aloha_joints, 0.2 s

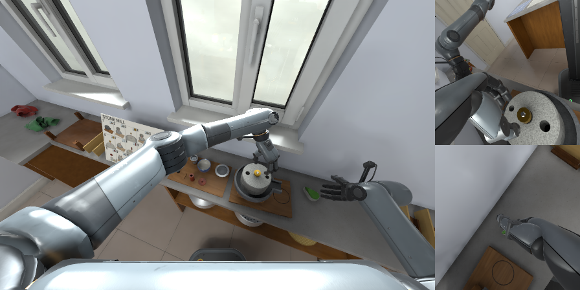R joints -32 46 13 117 54 -64 110, 406 -455 180, 50 64 -58, 1 -68 -73, 9, tips 71 87 86, 30 109 119, 6 116 126, -18 110 120. L joints 73 -1 -66 54 102 -79 -78, 468 -195 232, -2 3 -100, 75 66 0, 45, tips 16 -16 123, 26 -78 124, 6 -78 125, -13 -40 67. Torso joints 773. Base. Head 0 50. Camera 127 0 783, 64 0 -77, 0 -100 0
[1.270, -0.010, -1.143, 0.938, 1.784, -1.387, -1.358, 0.47, 0.016, -0.016, 0.123, 0.026, -0.078, 0.124, 0.006, -0.078, 0.125, -0.013, -0.040, 0.067, -0.554, 0.803, 0.233, 2.047, 0.948, -1.109, 1.924, 0.09, 0.071, 0.087, 0.086, 0.030, 0.109, 0.119, 0.006, 0.116, 0.126, -0.018, 0.110, 0.120, 0.773, 0.000, 0.000, 0.000, 0.002, 0.873]

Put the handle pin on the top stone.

[1.290, -0.019, -1.126, 0.921, 1.789, -1.404, -1.353, 0.48, 0.016, -0.015, 0.124, 0.026, -0.078, 0.124, 0.006, -0.078, 0.125, -0.013, -0.040, 0.067, -0.554, 0.803, 0.233, 2.047, 0.948, -1.110, 1.924, 0.10, 0.071, 0.087, 0.086, 0.029, 0.109, 0.119, 0.006, 0.116, 0.126, -0.018, 0.110, 0.120, 0.773, 0.000, 0.000, 0.000, 0.005, 0.872]
